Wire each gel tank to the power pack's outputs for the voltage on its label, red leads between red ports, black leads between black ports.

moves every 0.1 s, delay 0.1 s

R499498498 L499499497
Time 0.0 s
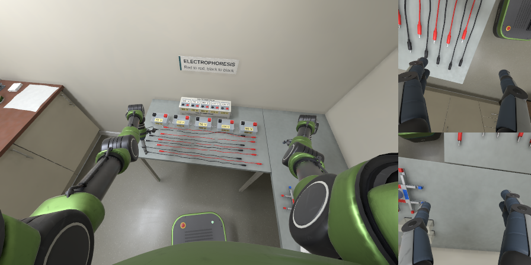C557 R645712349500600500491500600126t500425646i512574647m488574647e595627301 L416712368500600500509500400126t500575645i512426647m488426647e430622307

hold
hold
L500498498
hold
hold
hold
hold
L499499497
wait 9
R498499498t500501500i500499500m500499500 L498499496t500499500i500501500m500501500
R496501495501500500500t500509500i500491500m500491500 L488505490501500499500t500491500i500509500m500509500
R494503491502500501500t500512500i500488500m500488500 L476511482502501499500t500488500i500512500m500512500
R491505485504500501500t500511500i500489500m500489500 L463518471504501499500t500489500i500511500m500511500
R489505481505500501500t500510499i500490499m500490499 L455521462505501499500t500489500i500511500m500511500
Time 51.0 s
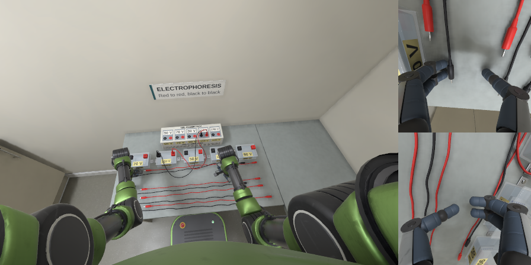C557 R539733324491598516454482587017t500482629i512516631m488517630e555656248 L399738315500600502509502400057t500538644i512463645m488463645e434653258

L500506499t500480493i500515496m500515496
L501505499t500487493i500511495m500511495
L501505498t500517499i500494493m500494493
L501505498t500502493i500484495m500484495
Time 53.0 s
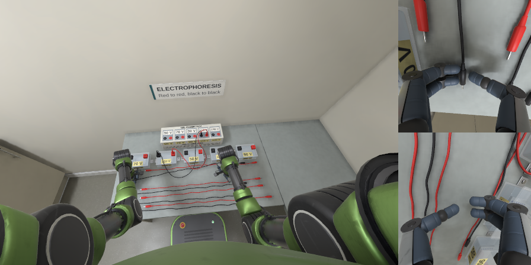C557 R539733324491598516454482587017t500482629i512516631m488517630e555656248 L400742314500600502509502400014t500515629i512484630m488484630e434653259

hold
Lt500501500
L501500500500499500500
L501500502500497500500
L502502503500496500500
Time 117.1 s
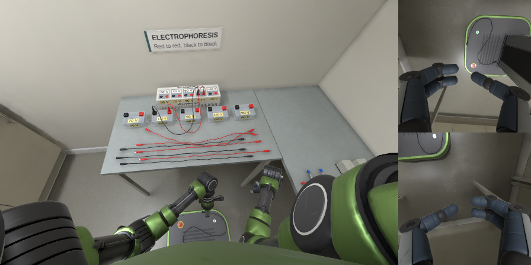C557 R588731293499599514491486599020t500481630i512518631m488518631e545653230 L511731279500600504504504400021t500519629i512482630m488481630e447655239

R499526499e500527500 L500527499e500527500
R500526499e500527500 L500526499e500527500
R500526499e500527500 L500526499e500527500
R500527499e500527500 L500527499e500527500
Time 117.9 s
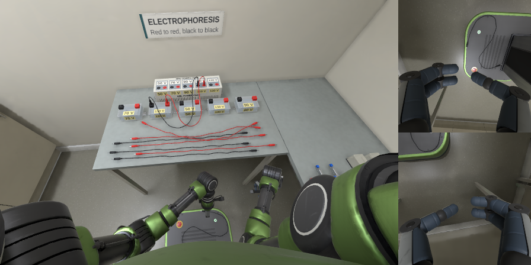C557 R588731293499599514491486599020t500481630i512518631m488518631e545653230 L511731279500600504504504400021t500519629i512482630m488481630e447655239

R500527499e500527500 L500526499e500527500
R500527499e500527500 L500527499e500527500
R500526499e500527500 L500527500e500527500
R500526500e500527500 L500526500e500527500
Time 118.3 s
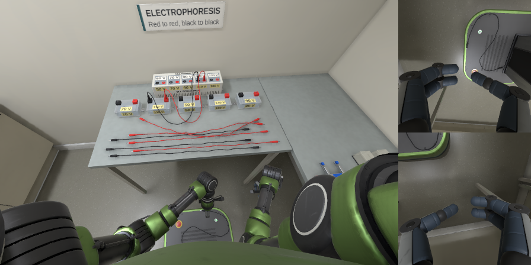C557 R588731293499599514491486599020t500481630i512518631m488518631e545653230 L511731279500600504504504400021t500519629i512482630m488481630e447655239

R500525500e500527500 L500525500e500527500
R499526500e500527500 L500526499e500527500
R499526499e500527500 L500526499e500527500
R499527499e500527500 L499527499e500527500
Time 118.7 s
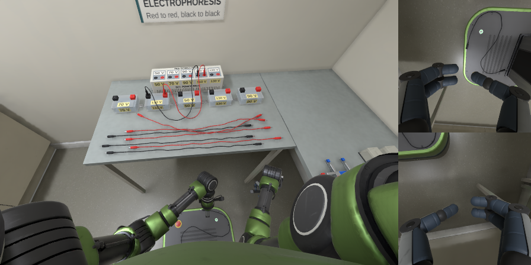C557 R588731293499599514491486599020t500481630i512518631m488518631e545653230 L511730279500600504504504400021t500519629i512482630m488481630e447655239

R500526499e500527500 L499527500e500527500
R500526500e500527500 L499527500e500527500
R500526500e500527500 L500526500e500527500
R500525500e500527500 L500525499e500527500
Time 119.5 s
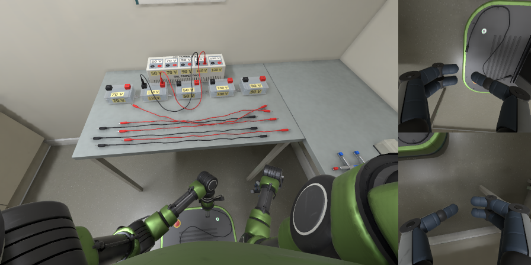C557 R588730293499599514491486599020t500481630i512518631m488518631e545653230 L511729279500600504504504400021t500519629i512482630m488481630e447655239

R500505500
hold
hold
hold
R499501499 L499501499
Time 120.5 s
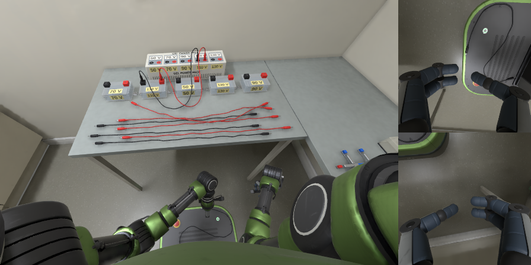C557 R588730293499599514491486599020t500481630i512518631m488518631e545654230 L511729279500600504504504400021t500519629i512482630m488481630e447656239

R500531500e500527501 L500531500e501527501
R500528500e500527500 L500528500e500526500
R500525500e500526500 L500525500e500526500
R500526499e500526500 L500526499e500526500
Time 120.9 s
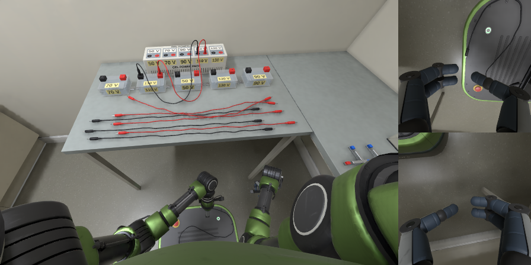C557 R588731293499599514491486599020t500481630i512518631m488518631e545654230 L511731279500600504504504400021t500519629i512482630m488481630e447656239

R500525499e500526500 L500525499e500526500
R500526499e500526500 L500526499e500526500
R499525500e500526500 L500525500e500526500
R499523500e500526499 L499524500e499526500
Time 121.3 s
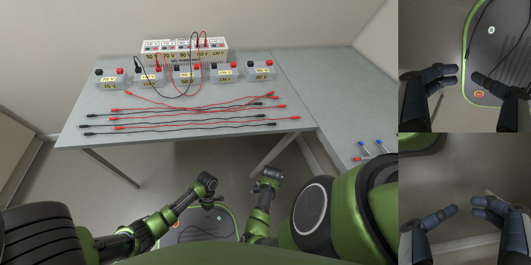C557 R588731293499599514491486599020t500481630i512518631m488518631e545654230 L511731279500600504504504400021t500519629i512482630m488481630e447656239

R499518500e499526499 L499519500e499526499
R500511499
hold
hold
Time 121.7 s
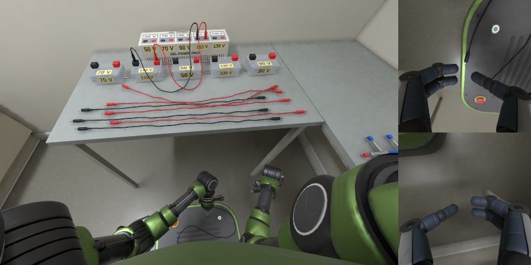C557 R588729293499599514491486599020t500481630i512518631m488518631e545654229 L511729279500600504504504400021t500519629i512482630m488481630e447656239

R500500500
hold
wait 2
L501512499500503500500
L501524498499505500500t500498499i500502499m500502499
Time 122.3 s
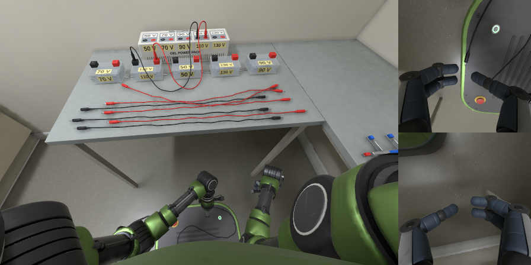C557 R588729293499599514491486599020t500481630i512518631m488518631e545654230 L511729279500600504504504400021t500519629i512482630m488481630e447656239

L502535497499508500500t500499500i500501500m500501500
L501538497499508500500t500498499i500502499m500502499
L501535498499508500500t500496498i500503499m500503499
L501530498499506500500t500499501i500501501m500502501
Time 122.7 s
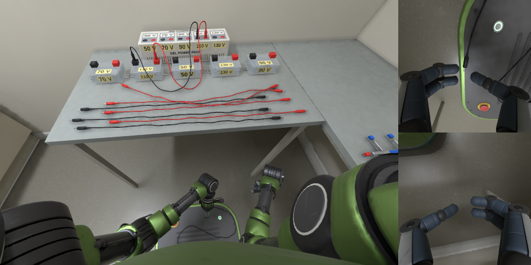C557 R588729293499599514491486599020t500481630i512518631m488518631e545654230 L511739278500600503497503400018t500518629i512483630m488482630e450656241

L500524499t500500501i500501500m500501500
L500520499t500502502i500499501m500499501
L500517499t500500501i500500501m500500501
L500514500
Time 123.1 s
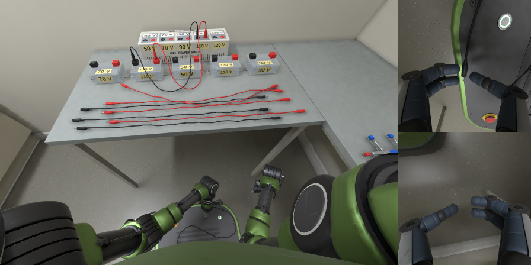C557 R588729293499599514491486599020t500481630i512518631m488518631e545654230 L511748278500600502492502400016t500517629i512484630m488484630e453656244

L500509500
hold
hold
hold
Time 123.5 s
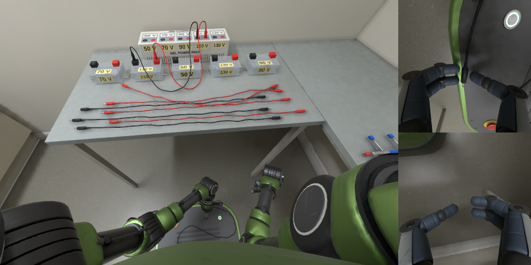C557 R588729293499599514491486599020t500481630i512518631m488518631e545654230 L512752278500600502492502400016t500517630i512484631m488484631e455655246

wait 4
Lt500496500i500505500m500505500
Lt500495500m500506500
Lt500495500i500506500
Lt500495500i500506499m500506499
Lt500495500i500506499m500506499
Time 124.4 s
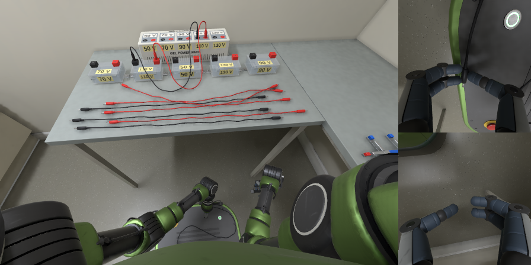C557 R588729293499599514491486599020t500481630i512518631m488518631e545654230 L512752278500600502492502400007t500513630i512488631m488489631e455655246

Lt500499500i500503500m500501500
Lt500498498i500502498m500502498
Lt500497497i500503497m500503497
hold
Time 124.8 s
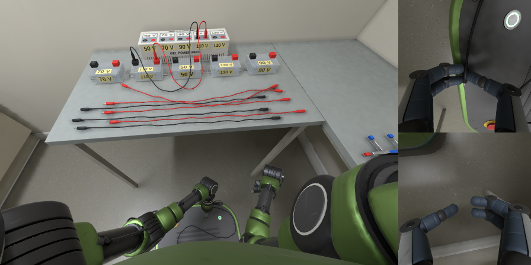C557 R588729293499599514491486599020t500481630i512518631m488518631e545654230 L512752278500600502492502400003t500511630i512490632m488490632e455655246

L500497500t500496498
L500493500i500503499m500503499
L500490500
L500489500
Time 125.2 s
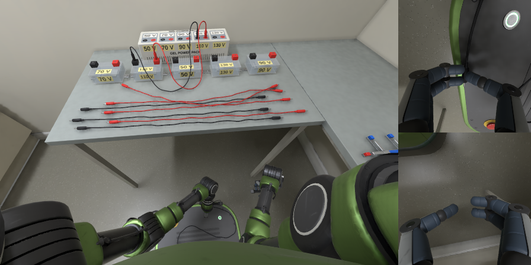C557 R588729293499599514491486599020t500481630i512518631m488518631e545654230 L512751278500600502492502400000t500508628i512492630m488492630e455655245

L500489499t500499500i500501500m500502500
L500490500i500501500
L500493500t500499500i500501500
L500496500i500502500
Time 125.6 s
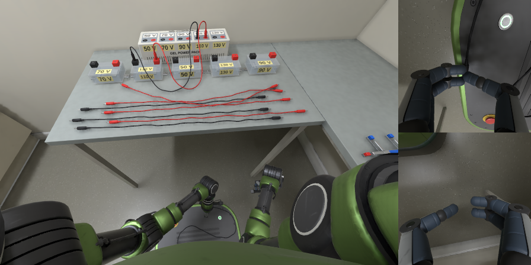C557 R588729293499599514491486599020t500481630i512518631m488518631e545654230 L512747278500600502492502400000t500507628i512494630m488494630e453656244

Lt500499500m500501500
Lt500499500
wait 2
Lt500502500i500498500m500498500
Lt500508501i500493500m500493500
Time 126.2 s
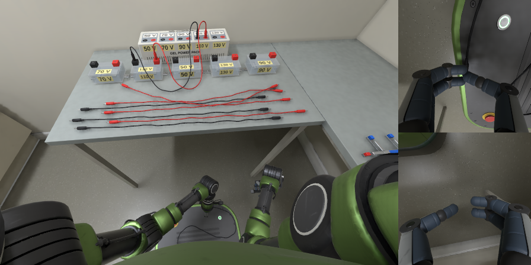C557 R588729293499599514491486599020t500481630i512518631m488518631e545654230 L512746278500600502492502400000t500506628i512495630m488495630e453656244

Lt500511502i500489501m500489501
Li500490501m500490501
Lt500506501
hold
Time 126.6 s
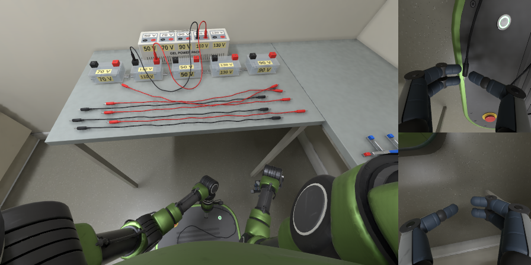C557 R588729293499599514491486599020t500481630i512518631m488518631e545654230 L512746278500600502492502400013t500516630i512485631m488485631e453656244

hold
hold
L500504499501499500500
L500508498
L500511498501499500500
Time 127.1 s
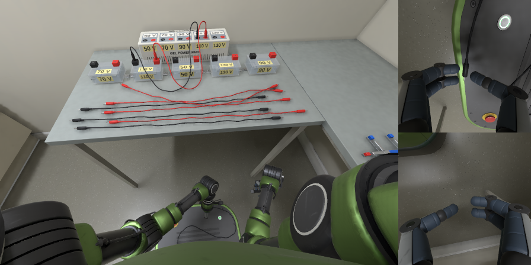C557 R588729293499599514491486599020t500481630i512518631m488518631e545654230 L512747278500600502492502400017t500518630i512484631m488484631e453656244

L500511499501499499500
L500510500
L500509500
L500506500
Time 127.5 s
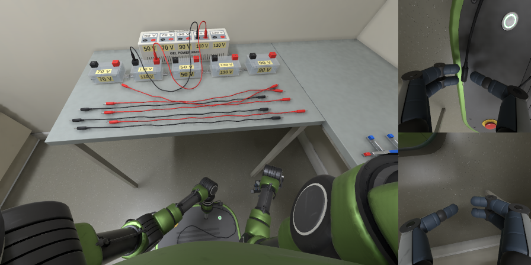C557 R588729293499599514491486599020t500481630i512518631m488518631e545654230 L512751278500600503493503400017t500518630i512484631m488484631e453656244

hold
hold
hold
Lt500495500i500505500m500505500
hold
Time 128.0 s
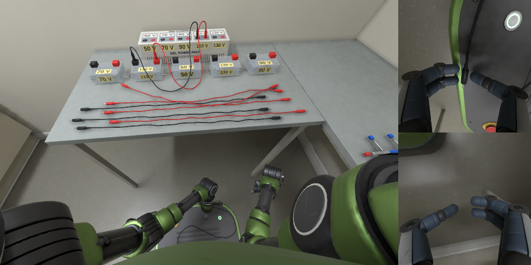C557 R588729293499599514491486599020t500481630i512518631m488518631e545654230 L512752278501600503493503400017t500518630i512484631m488484631e454656245

Lt500495500i500505500m500505500
Lt500495500i500505500m500505500
Lt500495500i500505500m500505500
Lt500495500i500505500m500505500
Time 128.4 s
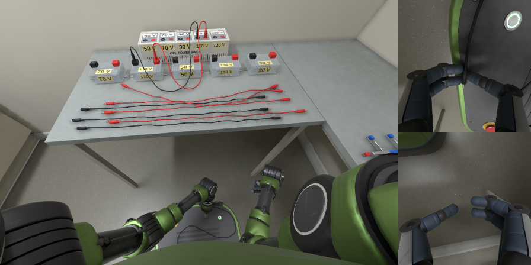C557 R588729293499599514491486599020t500481630i512518631m488518631e545654230 L512752278501600503493503400005t500512630i512489631m488489631e454656245

Lt500498499i500502499m500501499
Lt500498497i500502497m500502497
L497500501500499500500m500502497
L492500505500498500500
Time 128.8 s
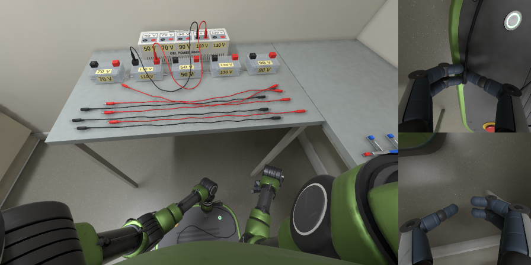C557 R588729293499599514491486599020t500481630i512518631m488518631e545654230 L512752278501600503493503400004t500511630i512489631m488489631e454656245

L487500508500496500500t500498499m500502499
L484500510500496500500
L483499510500495500500
L483500510500496500500
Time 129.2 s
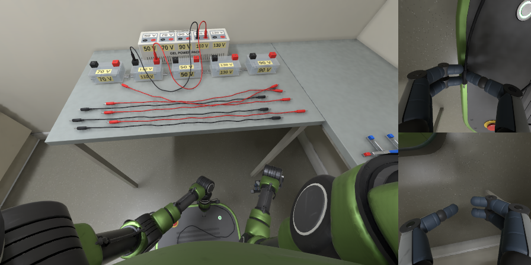C557 R588729293499599514491486599020t500481630i512518631m488518631e545654230 L508752280501600503497503400004t500511629i512489631m488489631e453656244

L483500509500495500500
L483500509500495501500
L483499509501495501500
L482499509501495500500
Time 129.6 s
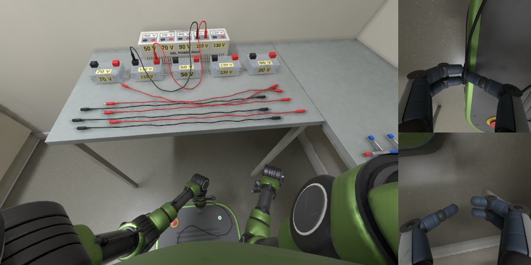C557 R588729293499599514491486599020t500481630i512518631m488518631e545654230 L502752284500600502503502400004t500511629i512489631m488489631e450656243

L482500507501494500500
L482500506500494500500
L483500505500494500500
L483500504500494500500t500499500
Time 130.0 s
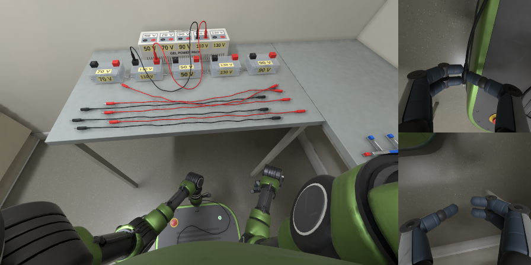C557 R588729293499599514491486599020t500481630i512518631m488518631e545654230 L496752286500600503510503401004t500510629i512490630m488490631e448656241

L484500503500494500500
L485500502500494500500
L486500502500494500500
L486500501500494500500
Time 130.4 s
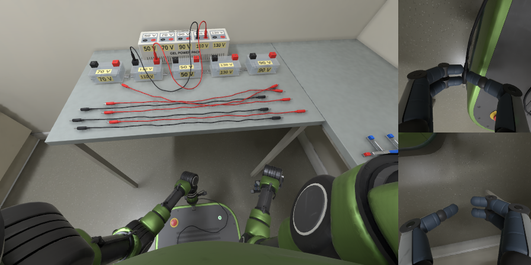C557 R588729293499599514491486599020t500481630i512518631m488518631e545654230 L491752287500600503517503401004t500511629i512490630m488490630e446656239

L487500501500494501500
L487500500500494501500
L487500500501494500500
L487500499501495500500
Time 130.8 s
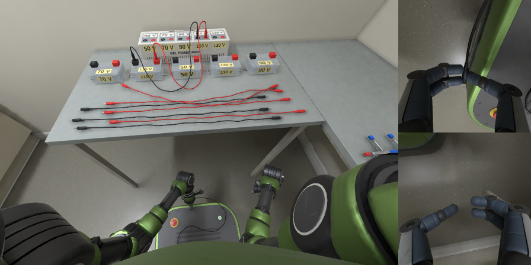C557 R588729293499599514491486599020t500481630i512518631m488518631e545654230 L486752288499600502524503403004t500511629i512490630m488490630e445656237

L487500500501495500500
L487500500500495500500
L487501500500494500500
L487500499500494500500
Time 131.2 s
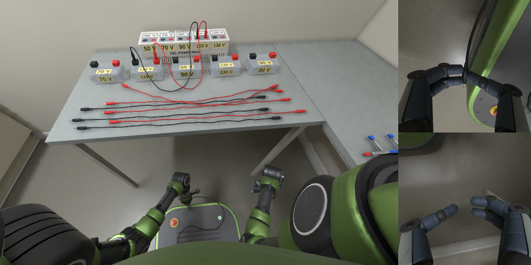C557 R588729293499599514491486599020t500481630i512518631m488518631e545654230 L482752288499600503530503405004t500511629i512490630m488490630e443656234

L487500499500494500500
L488500499500495500500
L491500500500496500500
hold
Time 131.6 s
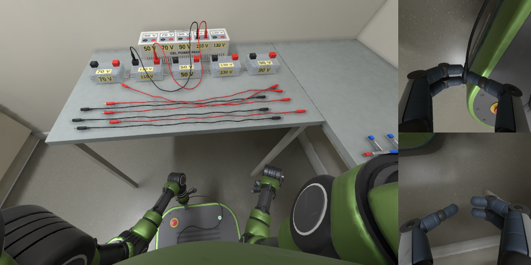C557 R588729293499599514491486599020t500481630i512518631m488518631e545654230 L478752288499600503536503407004t500511629i512490630m488490630e443656232

hold
L499500500
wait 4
L500501500
hold
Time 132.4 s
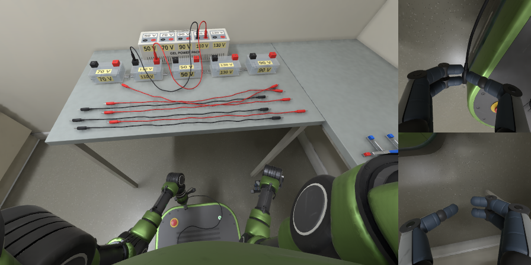C557 R588729293499599514491486599020t500481630i512518631m488518631e545654230 L477752288499600503537503407004t500511629i512490630m488490630e443656231

hold
L498501503
L497501505
Li500502500m500502499
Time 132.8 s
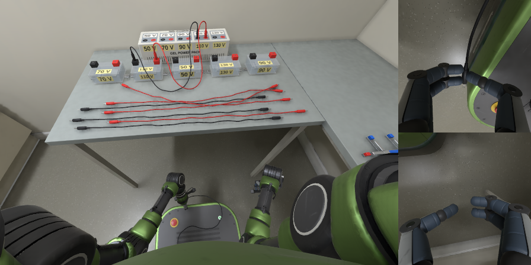C557 R588729293499599514491486599020t500481630i512518631m488518631e545654230 L477752288499600503537503407003t500511629i512490630m488490630e443656232

L499501503499500500500i500501500
L499501503494500498500t500499500m500501500
L499501504488499496500t500501500i500499500m500499500
L498501504486499494500t500502500i500497500m500497500
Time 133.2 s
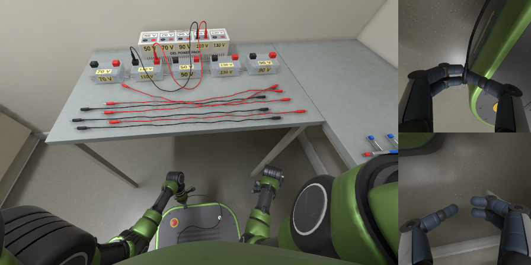C557 R588729293499599514491486599020t500481630i512518631m488518631e545654230 L476752289500600501537501407003t500511629i512490630m488490630e443656233

L499500502490500495500t500504500i500496500m500496500
L500500501495500497500t500504500m500496500
L500500500
hold
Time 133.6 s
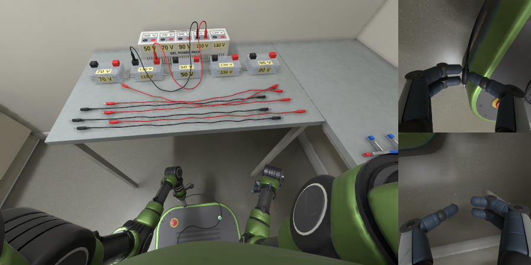C557 R588729293499599514491486599020t500481630i512518631m488518631e545654229 L476752290506599488537487408009t500514629i512487630m488487630e446656241

Li500499500m500499500
hold
Lt500501500
L500500500497500499500
L501501500491500497500t500501501i500499500
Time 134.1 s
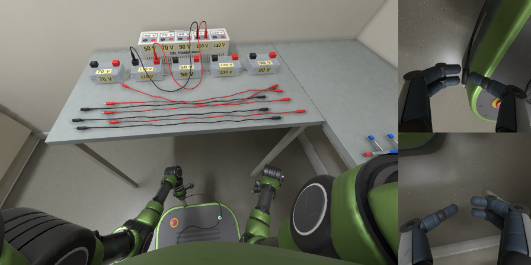C557 R588729293499599514491486599020t500481630i512518631m488518631e545654230 L476752290506599488537486408013t500515629i512486630m488485630e446656241

L501502501486500495500
L501502502484500494500
L500502502484500494500
L500502501483500493500
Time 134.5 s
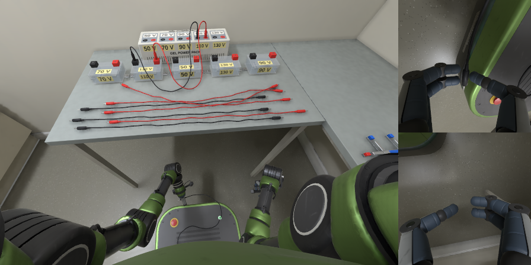C557 R588729293499599514491486599020t500481630i512518631m488518631e545654229 L476753290511596473536471411014t500516630i512485630m488485630e448655250

L500501501486500494500
hold
hold
hold
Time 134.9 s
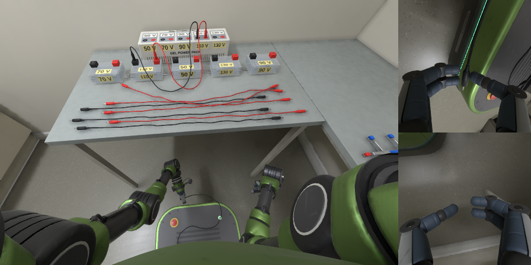C557 R588729293499599513491486599020t500481630i512518631m488518631e545654229 L476753289517590459534456417014t500516630i512485630m488485630e450652265

hold
Lt500495500i500505500m500505500
hold
Lt500499500
